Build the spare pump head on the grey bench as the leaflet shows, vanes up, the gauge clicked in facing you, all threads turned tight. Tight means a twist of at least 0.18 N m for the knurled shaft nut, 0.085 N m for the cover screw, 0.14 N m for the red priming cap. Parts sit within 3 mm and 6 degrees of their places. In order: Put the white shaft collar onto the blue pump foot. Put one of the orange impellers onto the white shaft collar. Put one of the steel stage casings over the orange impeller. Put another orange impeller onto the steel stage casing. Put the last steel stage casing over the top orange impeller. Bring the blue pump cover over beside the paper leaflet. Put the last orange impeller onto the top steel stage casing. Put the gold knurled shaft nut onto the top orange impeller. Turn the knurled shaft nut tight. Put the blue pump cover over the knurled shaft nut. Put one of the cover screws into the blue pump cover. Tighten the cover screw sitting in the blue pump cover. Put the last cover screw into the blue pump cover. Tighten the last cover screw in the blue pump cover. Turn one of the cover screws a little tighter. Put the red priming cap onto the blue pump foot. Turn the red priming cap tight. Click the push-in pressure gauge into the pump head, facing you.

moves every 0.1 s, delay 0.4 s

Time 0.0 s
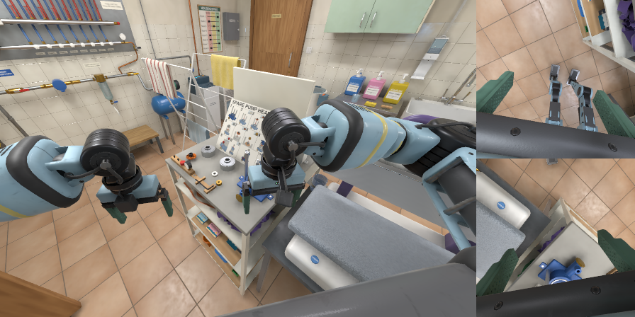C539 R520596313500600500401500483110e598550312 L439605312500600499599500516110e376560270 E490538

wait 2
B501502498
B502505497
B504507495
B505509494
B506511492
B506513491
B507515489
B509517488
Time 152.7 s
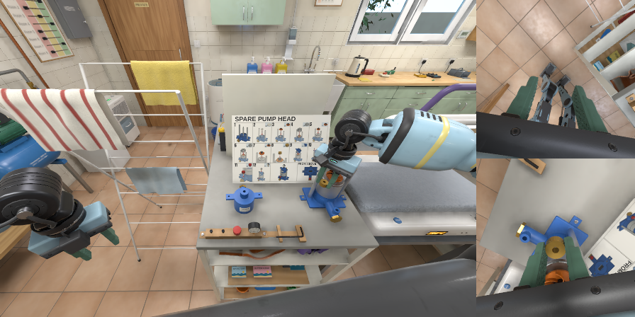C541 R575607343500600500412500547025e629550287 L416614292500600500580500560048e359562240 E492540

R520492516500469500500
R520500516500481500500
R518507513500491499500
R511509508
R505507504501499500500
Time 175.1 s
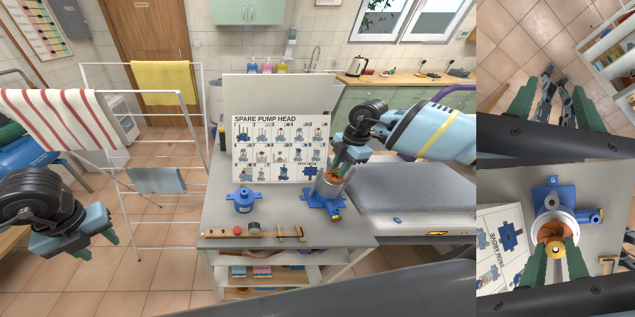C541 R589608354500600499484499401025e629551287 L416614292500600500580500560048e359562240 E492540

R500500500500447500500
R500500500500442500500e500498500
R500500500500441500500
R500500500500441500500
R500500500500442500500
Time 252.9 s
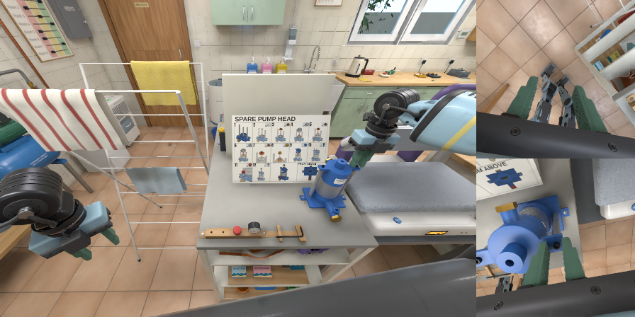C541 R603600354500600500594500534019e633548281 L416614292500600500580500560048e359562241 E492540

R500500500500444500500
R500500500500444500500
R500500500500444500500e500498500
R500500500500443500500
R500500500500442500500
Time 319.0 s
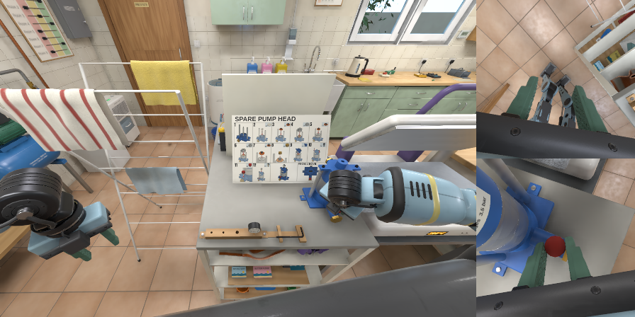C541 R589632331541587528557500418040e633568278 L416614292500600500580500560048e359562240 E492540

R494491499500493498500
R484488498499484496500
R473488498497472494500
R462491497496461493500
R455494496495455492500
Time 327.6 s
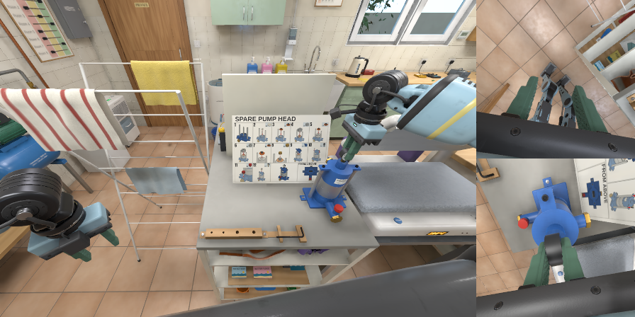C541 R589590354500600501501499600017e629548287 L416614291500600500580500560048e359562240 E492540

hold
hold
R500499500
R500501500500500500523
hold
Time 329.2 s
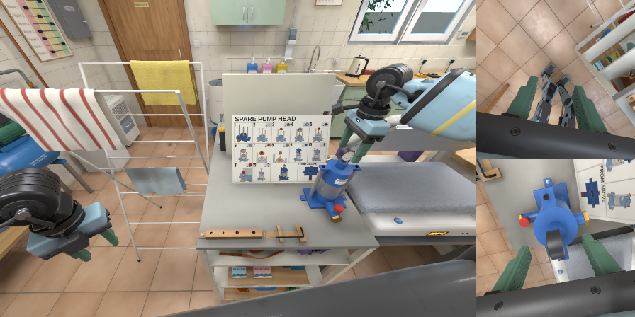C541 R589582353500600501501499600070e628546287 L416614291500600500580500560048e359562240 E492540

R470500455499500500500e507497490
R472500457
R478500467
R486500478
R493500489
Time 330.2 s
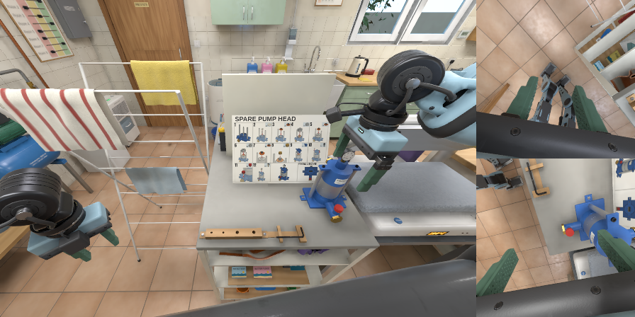C541 R570577323500600501501499600110e632544282 L416614291500600500580500560048e359562240 E492540

hold
hold
hold
hold
hold
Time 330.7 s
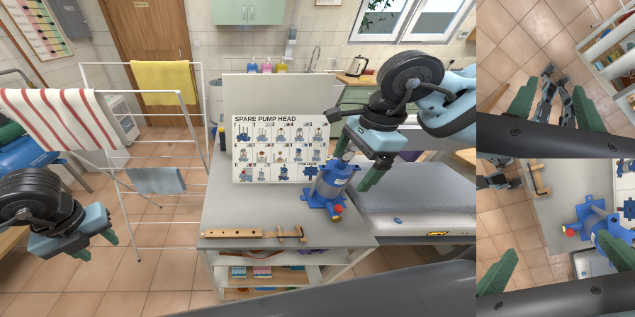C541 R569577323500600500500500600110e632544282 L416614291500600500580500560048e359562240 E492540

hold
hold
hold
hold
hold
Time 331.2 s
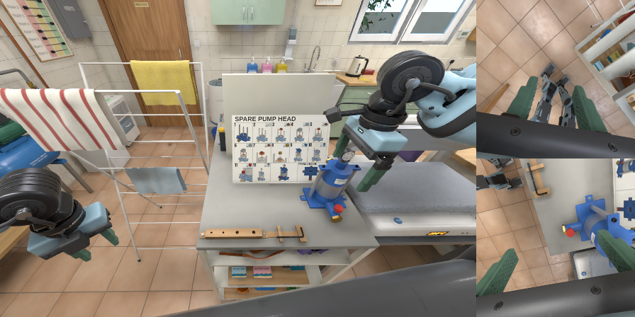C541 R569577323500600500500500600110e632544282 L416614291500600500580500560048e359562240 E492540

done
